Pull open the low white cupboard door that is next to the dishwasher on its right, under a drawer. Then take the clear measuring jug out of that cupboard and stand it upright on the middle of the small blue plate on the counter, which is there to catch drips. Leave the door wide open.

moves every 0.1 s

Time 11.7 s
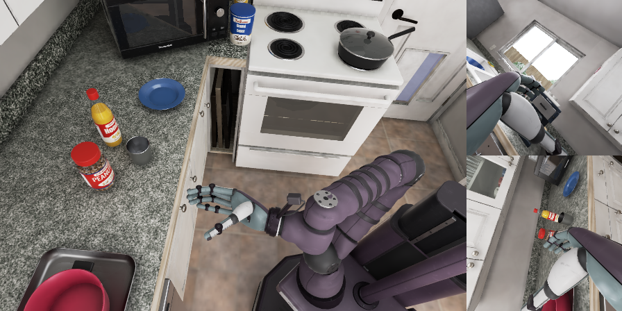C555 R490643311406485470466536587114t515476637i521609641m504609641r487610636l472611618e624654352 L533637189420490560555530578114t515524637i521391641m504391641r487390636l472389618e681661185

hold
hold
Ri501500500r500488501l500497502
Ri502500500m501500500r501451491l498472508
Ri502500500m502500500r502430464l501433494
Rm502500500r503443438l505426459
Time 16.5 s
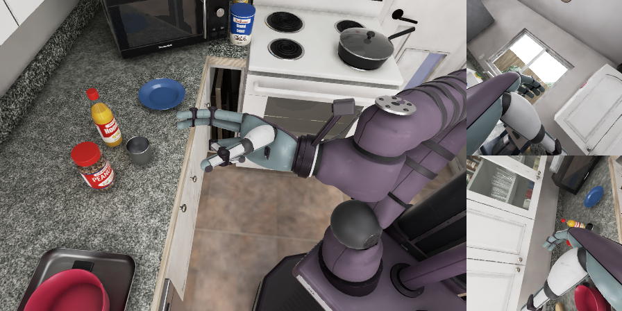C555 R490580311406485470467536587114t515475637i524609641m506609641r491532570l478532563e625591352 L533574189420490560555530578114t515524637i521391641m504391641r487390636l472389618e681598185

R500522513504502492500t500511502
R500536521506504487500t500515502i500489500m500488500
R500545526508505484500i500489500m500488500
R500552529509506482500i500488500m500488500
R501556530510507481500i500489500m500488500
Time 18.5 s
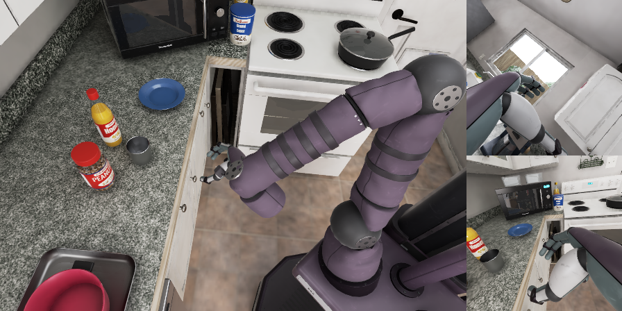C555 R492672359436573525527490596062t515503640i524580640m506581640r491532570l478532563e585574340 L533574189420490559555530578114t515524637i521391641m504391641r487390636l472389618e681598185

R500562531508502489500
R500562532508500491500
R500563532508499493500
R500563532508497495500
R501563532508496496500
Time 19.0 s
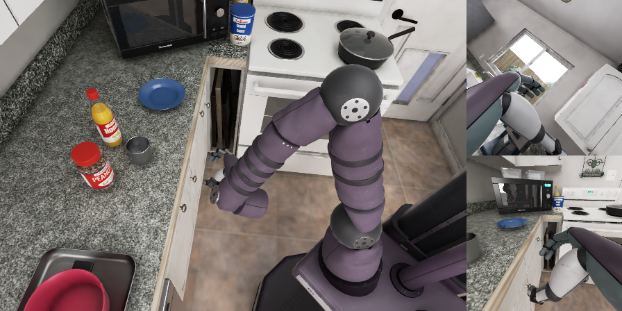C555 R492695371445577533525478594062t515503640i524580640m506581640r491532570l478532563e552579337 L533574189420490559555530578114t515524637i521391641m504391641r487390636l472389618e681598185

R500563532508495497500
R499563531508494498500
R498564531507493499500
R497564531507493500500e430573506
R497564530507493501500
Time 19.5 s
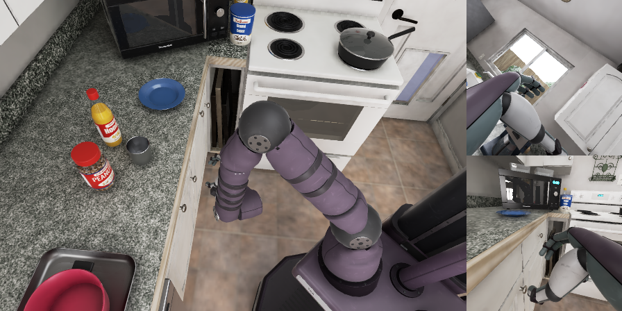C555 R492723385444575536515466593062t515503640i524580640m506581640r491532570l478532563e520601337 L532574189420490560555530578114t515524637i521391641m504391641r487390636l472389618e681598185

R495564529506493502500
R493565529506494502500
R491564528505495502500
R490563527504496502500
R489559525504496502500
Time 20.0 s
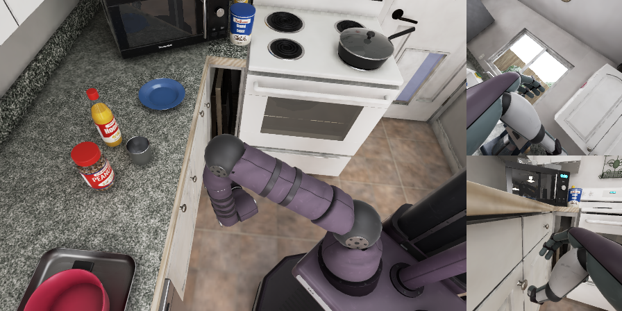C555 R489749397440571537509460591062t515503640i524580640m506581640r491532570l478532563e503633342 L532574189420490560555530578114t515524637i521391641m504391641r487390636l472389618e681598185

R489553522
R490544518
R493529512
R496515506
R499505502
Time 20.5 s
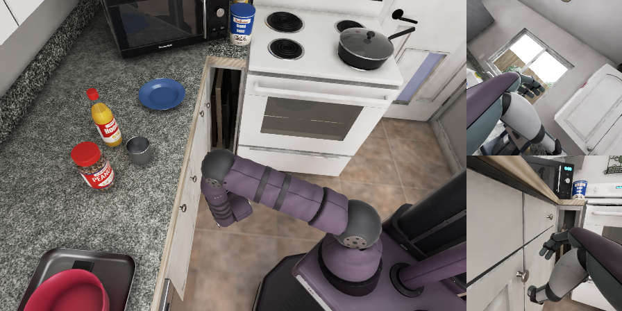C555 R485763403439570537507458590062t515503640i524580640m506581640r491532570l478532563e501651346 L532574189420490560555530578114t515524637i521391641m504391641r487390636l472389618e681598185

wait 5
R501498500
hold
hold
hold
R494505503t500505500i500495500m500495500
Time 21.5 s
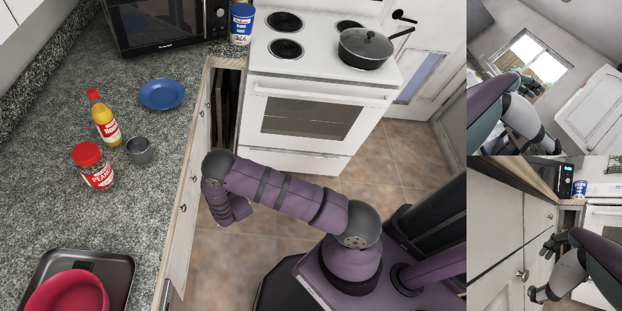C555 R485763403439570537507458590062t515503640i524580640m506581640r491532570l478532563e501651346 L532574189420490560555530578114t515524637i521391641m504391641r487390636l472389618e681598185

R488512507
R482519510i500495500m500495500
R479522511t500502500i500495500m500496500
R479522511i500495500m500496500
R480521511t499502500i500496500m500496500
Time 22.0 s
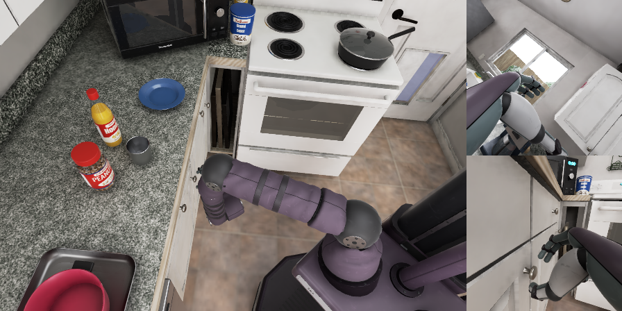C555 R478771407439570537507458590048t516509640i524571640m506572640r491532570l478532563e501657346 L532574189420490560555530578114t515524637i521391641m504391641r487390636l472389618e681598185

R482519510t499503500i500496500m500496500
R485516509t500504500i500496500m500496500
R490511506t500504500i500496500m500496500
Rt500503500i500496500m500496500
Rt500504500i500496500m500496500
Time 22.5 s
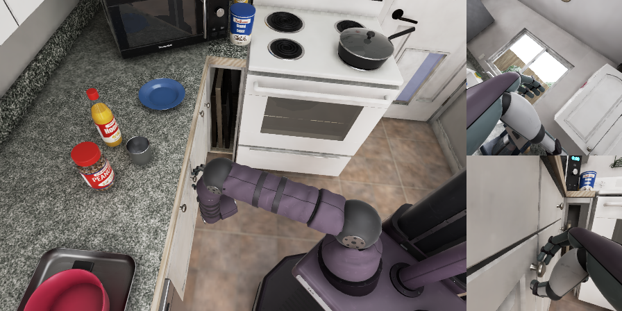C555 R473776410439570537507458590036t515514640i524564640m506566640r491532570l478532563e501663347 L532574189420490560555530578114t515524637i521391641m504391641r487390636l472389618e681598185

Rt500505500i500496500m500496500
Rt500505500i500496500m500496500
Rt500505500i500496500m500496500
Rt500505500i500496500m500501500
Rt500505500i500496500
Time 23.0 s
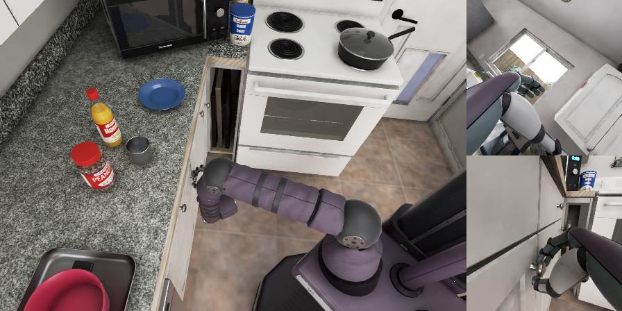C555 R473776410439570537507458590024t515521640i524558640m506563640r491532570l478532563e501663347 L532574189420490560555530578114t515524637i521391641m504391641r487390636l472389618e681598185

R502499499t500500499i500495500
R510499498500502500500t500499500i500495500
R519499497501505500500t500505499i499499499m500498499l500500499
R532499494501509500500t500512498i499497498m500496499r500501497l500500497e501500503
R542499492501512500500t501512498i499495498m500495499r500500496
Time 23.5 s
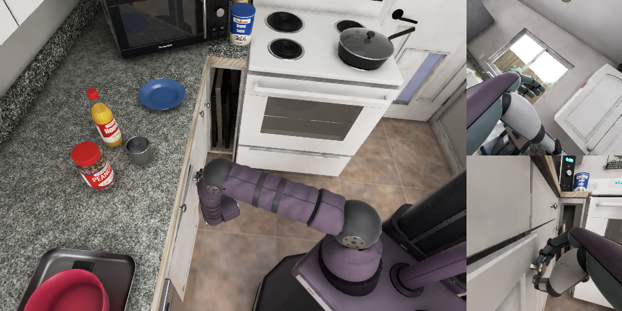C555 R479776408441570541512457590021t515524639i524557641m506563640r491533568l478532561e501664347 L532574189420490560555530578114t515524637i521391641m504391641r487390636l472389618e681598185

R553499488501515499500t501512497i499493497m500494498r500500496l500500497
R560499484501516499500t501514497i498492497m500493497r500501496l500501497
R564499479501518498500t501515496m500493497r500501496l500501497
R566499476501519498500t501517496i498491497m500492497r500501497l500501497
R565499472501519498500t501520495i498490496m500491496r500501497l500501497
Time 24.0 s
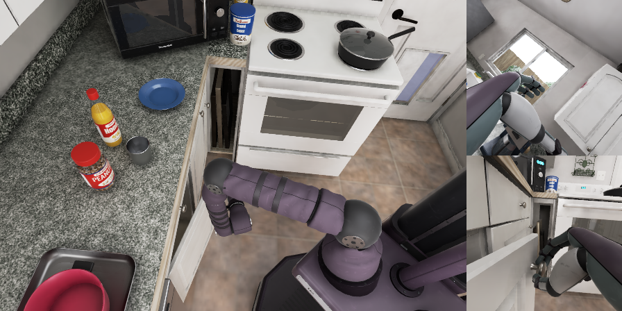C555 R501776402453570553530456585019t516525639i524556640m506562640r491534563l478533557e501665348 L532574189420490560555530578114t515524637i521391641m504391641r487390636l472389618e681598185

R564498469501519498500t501522494i498489496m500489496r500501497l500501497e501510500
R562498465501519498500r500501497l500501497e502513501
R560499462501519498500t499520494r500501497e502514501
R558499459501519498500r500501498l499501498e502515501
R555499456500519498500
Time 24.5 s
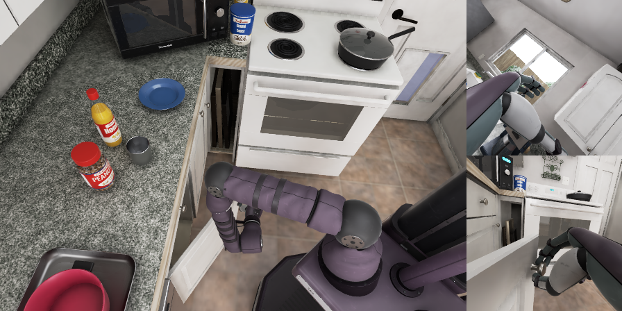C555 R528776387472570566552454572017t517526639i523555640m506562640r491536558l477535552e502669348 L532574189420490560555530578114t515524637i521391641m504391641r487390636l472389618e681598185

R553499453500519498500
R551498450500519498500
R548499448500519498500t497520494i498491496r500501500l500501500
R545498446500519498500e503521495
R542499443500519498500e504523495
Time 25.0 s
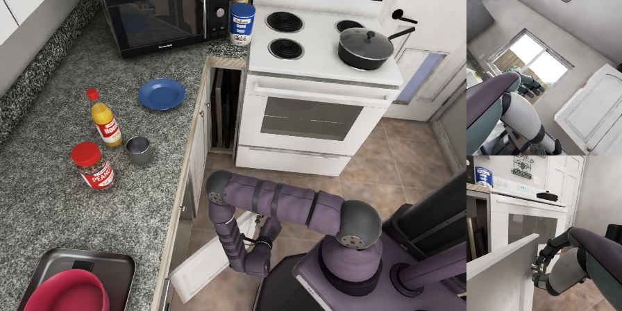C555 R548776366492570571568452555017t517526639i523555640m506562640r491536558l477536552e503677346 L532574189420490560555530578114t515524637i521391641m504391641r487390636l472389618e681598185

R539499441500519498500e504523495
R536499439499519498500e504523492
R533499440499518498500e504522491
R527499444499516498500e503519491
R522499451499514498500t496519494m500489495e503517491
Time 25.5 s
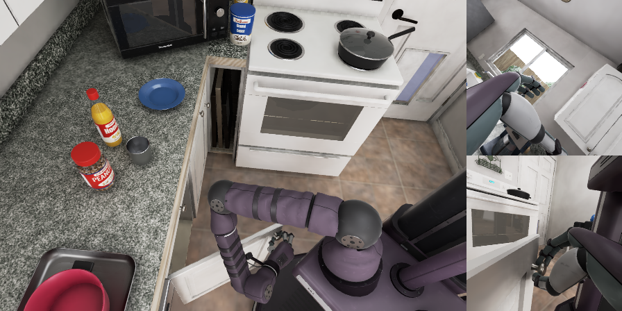C555 R561776343512571570579450537017t517527639i523555640m506562640r491537558l477536552e504686343 L533574189420490560555530578114t515524637i521391641m504391641r487390636l472389618e681598185

R516499460499511499500e502513493
R511499469499509499500
R507499481t495520494i499492497
R503499490
hold
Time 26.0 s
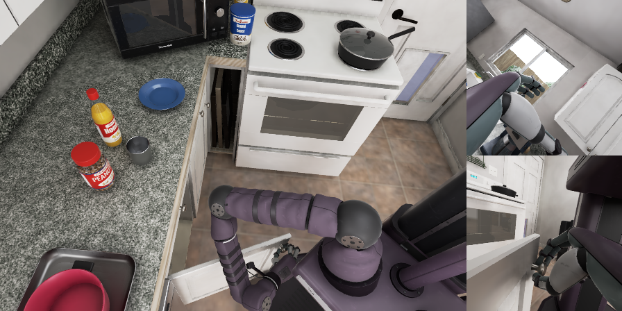C555 R565776333520571568582450529017t517527639i523555640m506562640r491537558l477536552e505690341 L532574189420490560555530578114t515524637i521391641m504391641r487390636l472389618e681598185

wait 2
R501499498t497510498i500496499m500494498
R501499497t499500500i500499500m500499500
Rt500498500i500502500m500502500
R501499498t499496500i499504500m500504500
Rt498490499i501513499m500510499r500498503l500499503
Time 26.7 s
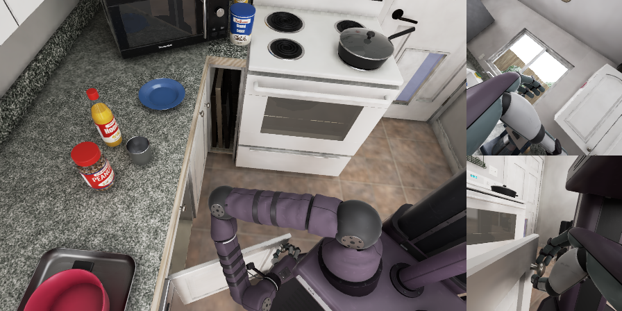C555 R565776332520571568581450529025t518522640i523559640m506565641r491536558l477536552e505690341 L532574189420490560555530578114t515524637i521391641m504391641r487390636l472389618e681598185

R500498498t497476499i500522499m500522499r500497507l501498505
R496492493t498476500i500526500m500518500r500496508l501498505
R491484487499498500500t499486500i499515501r500499507l500499505
R484473479498496498500t500497500m501501500r500499505l500498505
R478465475496492496500t500501500l500498504e489478486
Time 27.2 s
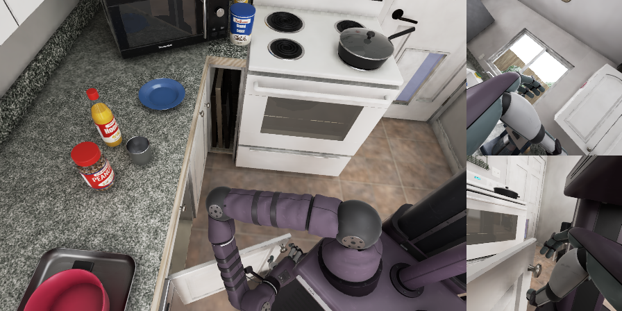C555 R563772328519572567581450531072t515498640i523585641m506585640r491533568l477533560e503688339 L532574189420490560555530578114t515524637i521391641m504391641r487390636l472389618e681598185

R471457474494488493500l500499503e487470483
R467453475492484491500r500500501e483455474
R464452480491482490500e483445469
R464453485490481490500e485435468
R464457494490480491500e490434477
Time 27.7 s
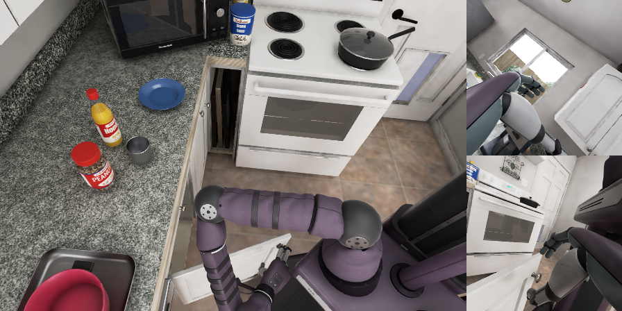C555 R549754319514577562566446552070t515499640i523585641m507584640r491532570l477532563e497670330 L532574189420490560555530578114t515524637i521391641m504391641r487390636l472389618e681598185

R464460502489480491500e496430484
R464465512487480492500e502430502
R463470521486481494500
R464477531486481495500
R465483539486481496500
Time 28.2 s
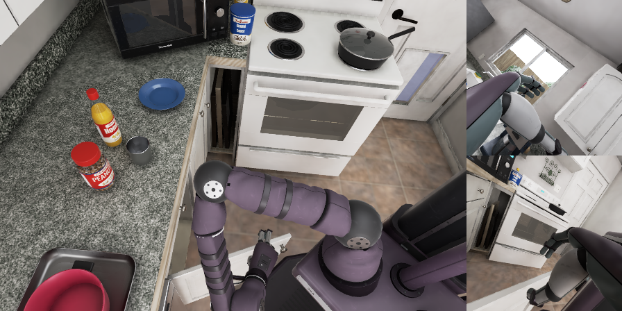C555 R533741326506588548542455579070t515499640i523585641m507584640r491532570l477532563e497643331 L533574189420490560555530578114t515524637i521391641m504391641r487390636l472389618e681598185

R467489544486480497500e524446540
R469495547486480498500e528450541
R472500547487479498500e529456537
R474504545488478498500e528461531
R476508542489478498500e526468527
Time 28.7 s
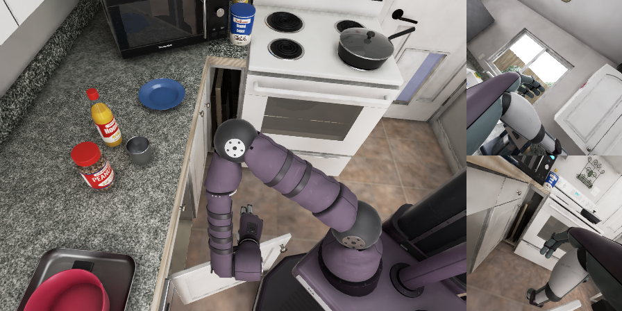C555 R521741343497595530516470594070t515499640i523585641m507584640r491532570l477532563e508623346 L532574189420490560555530578114t515524637i521391641m504391641r487390636l472389618e681598185

R478510539490477498500e524475523
R480513536491477498500
R481514534493477498500
R482515530494476498500
R483516528495476498500
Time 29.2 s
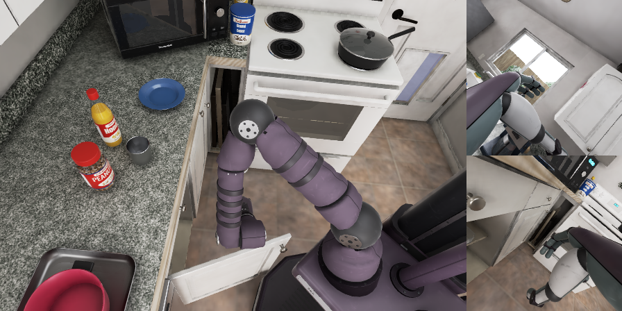C555 R513747356493598517484482597070t515499640i523585641m507584640r491532570l477532563e517615353 L532574189420490560555530578114t515524637i521391641m504391641r487390636l472389618e681598185

R483517525495476498500
R484519524496476498500
R484520521497475498500e505507515
R484521519498475498500e503511516
R484521517499475499500
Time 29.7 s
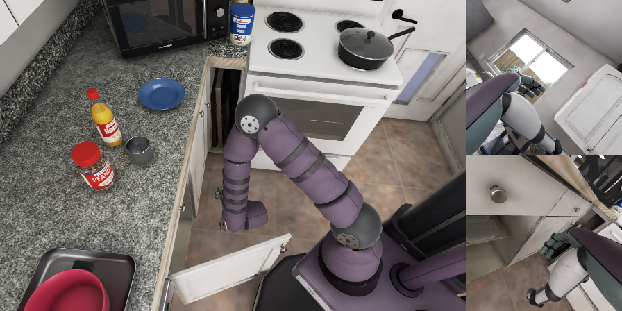C555 R506755365491599510452487587070t515499640i523585641m507584640r491532570l477532563e520616359 L533574189420490560555530578114t515524637i521391641m504391641r487390636l472389618e681598185

R485522517499476500500
R486523515499476500500
R485524513500476501500
R485525510501475502500
R485526509501475503500
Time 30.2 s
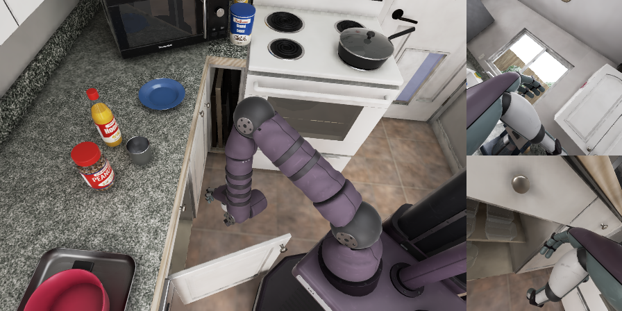C555 R500765371489599506425488565070t515499640i523585641m507584640r491532570l477532563e519623364 L533574189420490560555530578114t515524637i521391641m504391641r487390636l472389618e681598185

R485527506501475504500
R486528505501476504500e503531521
R485529502502476506500e505534523
R485530501502476507500e506537523
R484531498502476508500e505540520
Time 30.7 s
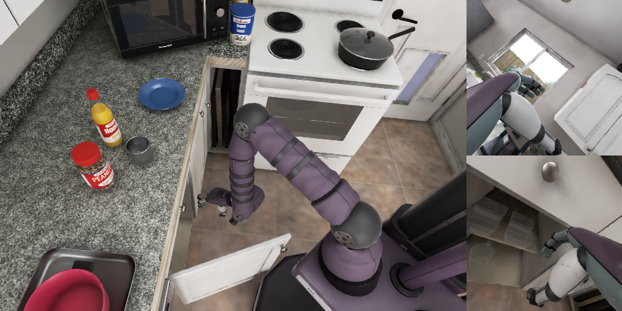C555 R494775372482598504410482540070t515499640i523585641m507584640r491532570l477532563e520636372 L533574189420490560555530578114t515524637i521391641m504391641r487390636l472389618e681598185

R484531496501477509500
R483532493501478510500
R481533491501478511500
R479534487501478512500
R477534484501478513500
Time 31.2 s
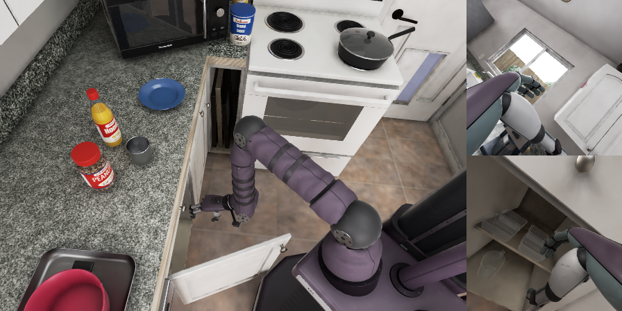C555 R484790369468595498405468507070t515499640i523585641m507584640r491532570l477532563e521653377 L533574189420490560555530578114t515524637i521391641m504391641r487390636l472389618e681598185

R474534481500479514500
R471535477500479515500
R468534473499481515500
R466533470499482514500
R466529471499485513500
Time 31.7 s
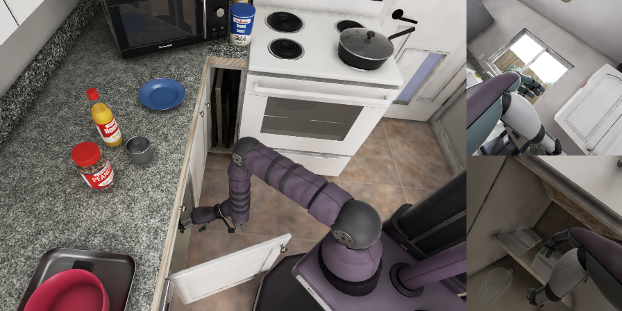C555 R471803359453587487415451482070t515499640i523585641m507584640r491532570l477532563e521674375 L532574189420490560555530578114t515524637i521391641m504391641r487390636l472389618e681598185

R470524474499487511500
R480515482
R489507490500496504500
hold
hold
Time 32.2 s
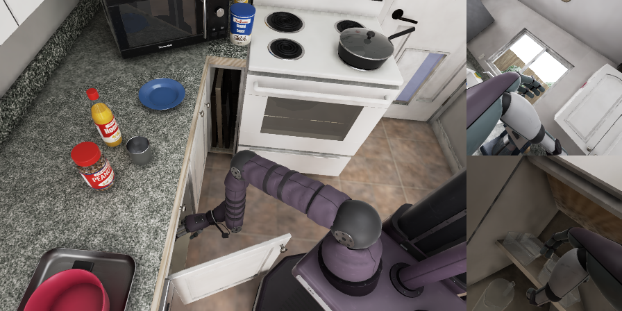C555 R464808354447583482421444474070t515499640i523585641m507584640r491532570l477532563e521685371 L532574189420490560555530578114t515524637i521391641m504391641r487390636l472389618e681598185

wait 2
R501502500 L502502500
R501506500e502508502 L502507500e500507500
R501513500e502514502 L502513500e500514500
R501520500e501521502 L501520500e500521500
R500525499e500527500 L501525500e500526499
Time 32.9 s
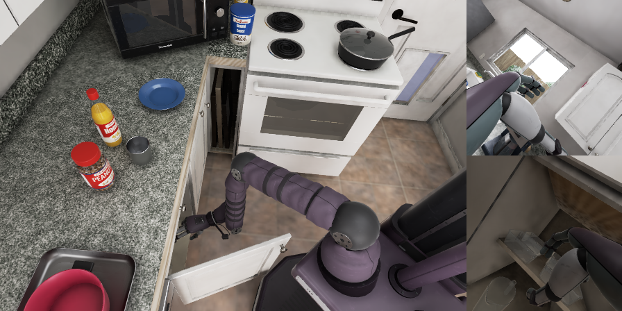C555 R464812354447583483421444474070t515499640i523585641m507584640r491532570l477532563e521689371 L533577189420490560555530578114t515524637i521391641m504391641r487390636l472389618e681602185

R500531499e501532498 L501531500e500529498
R500532499e501533498 L501533499e501530498
R501530500e501532499 L501531500e500530499
R501529500e500531500 L502530500e500530499
R501527500e500528500 L502527500e500529500
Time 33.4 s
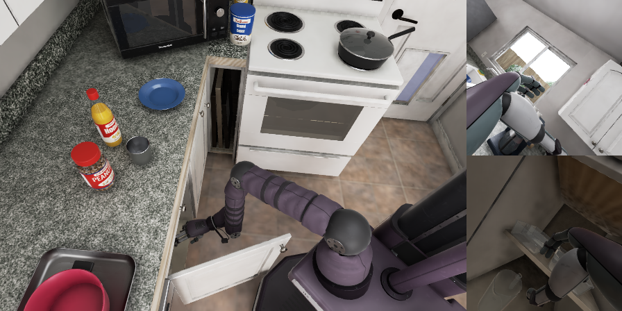C555 R464824354447583482421444474070t515499640i523585641m507584640r491532570l477532563e522702371 L532590189420490560555530578114t515524637i521391641m504391641r487390636l472389618e681613184

R500528500e500529500 L502528500e500528500
R500526500e500527500 L501526499e500527500
R500525500e500527500 L501526500e500527500
R501526500e500527500 L501526500e500527500
R501526500e500527500 L501526500e500527501
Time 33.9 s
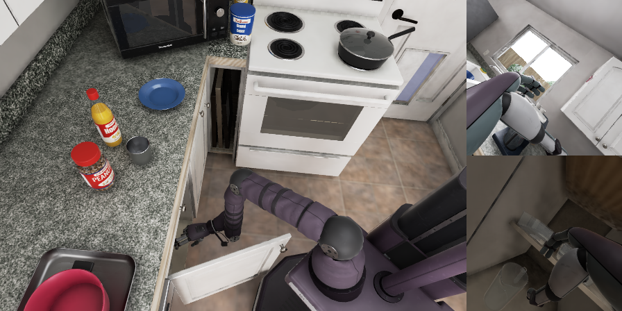C555 R464835354447583483421444474070t515499640i523585641m507584640r491532570l477532563e522713371 L532601189420490560555530578114t515524637i521391641m504391641r487390636l472389618e681624184

R501527500e500528500 L502527500e500528500
R500526500e500527500 L502526500e500527501
R500526500e500527500 L502527500e500528500
R500526500e500527500 L501527500e500528500
R500527500e500528500 L501528500e500528500
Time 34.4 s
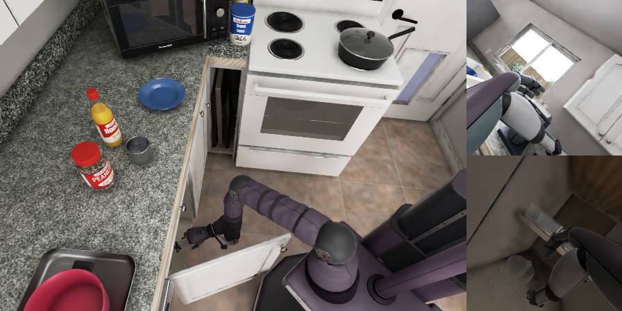C555 R464846354447583483421444474070t515499640i523585641m507584640r491532570l477532563e522724371 L533612189420490560555530578114t515524637i521391641m504391641r487390636l472389618e681635184

R500528500e500529500 L501528499e500528500
R500527500e500528500 L501527500e500528500
R501527500e500528500 L501528500e500528500
R501526500e500528500 L501527500e500528500
R501524500e499525501 L502525500e500527501
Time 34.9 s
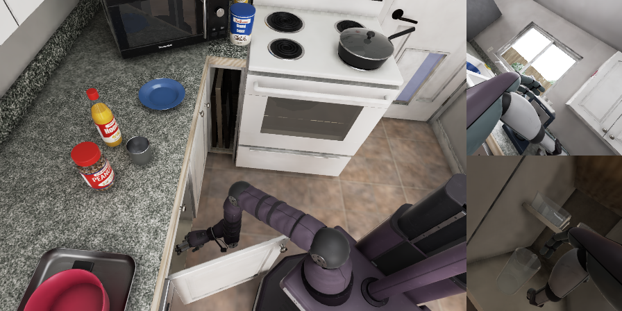C555 R464856354447583483421444474070t515499640i523585641m507584640r491532570l477532563e522735371 L532622189420490560555530578114t515524637i521391641m504391641r487390636l472389618e681646184

R500520500e498521502 L502520500e499525503
R500513500 L501513500e499518503
R500507500 L501507500
hold
hold
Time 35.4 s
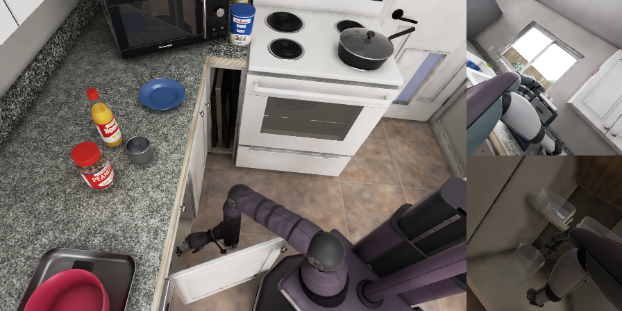C555 R464863354447583483421444474070t515499640i523585641m507584640r491532570l477532563e521740371 L532628189420490560555530578114t515524637i521391641m504391641r487390636l472389618e681653185

hold
hold
R490503497t500502500i500498500m500498500
R480506493t500505500i500495500m500495500
R470509489
R465511488500501499500t500504500i500495500m500495500
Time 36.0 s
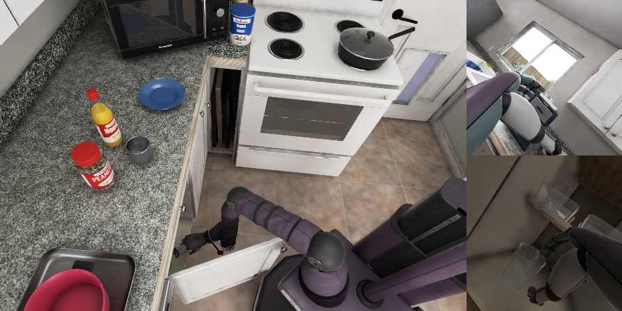C555 R459865352447583482421444474062t515503640i523581641m507580640r491532570l477532563e520742369 L533629189420490560555530578114t515524637i521391641m504391641r487390636l472389618e681653185

R462512487i500495500m500495500
R463514487501501499500t500502500i500495500m500495500
R469516489t500503500i500495500m500495500
R477519492t500503500i500495500m500495500
R486519495t500503500i500495500m500495500
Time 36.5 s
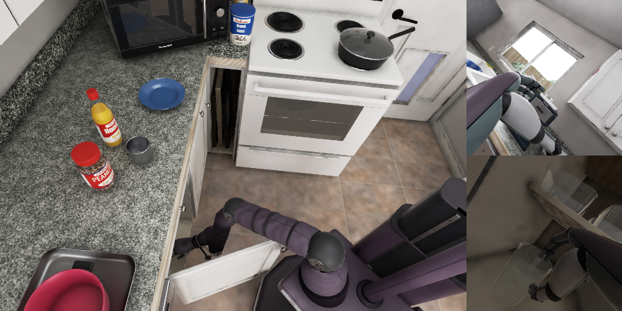C555 R445871348448584483420445474050t515508640i523573641m507572640r491532570l477532563e518750361 L532629189420490560555530578114t515524637i521391641m504391641r487390636l472389618e681653185

R492518497500501500500t500504500i501495500m500496500
R497517499t500504500i501495500m500496500
R498515499i500495500m500496500
R500511499t500503500i500494500m500496500
Rt500504500i500494500m500496500
